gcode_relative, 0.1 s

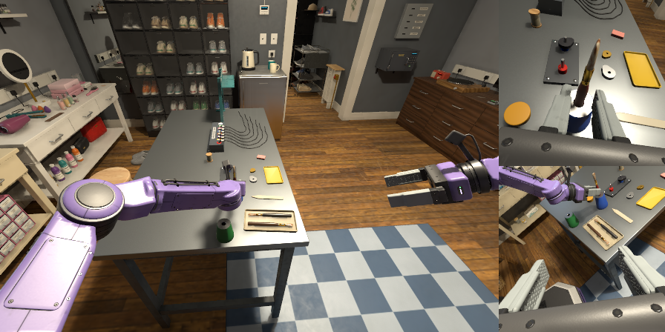R 521 -285 1116, 19 82 -53, 92 -35 -21, 94. L 729 146 904, 85 8 -53, 9 -100 0, 30. Camera 112 11 1464, 79 10 -60, 12 -99 0

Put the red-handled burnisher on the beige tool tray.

G4 P0
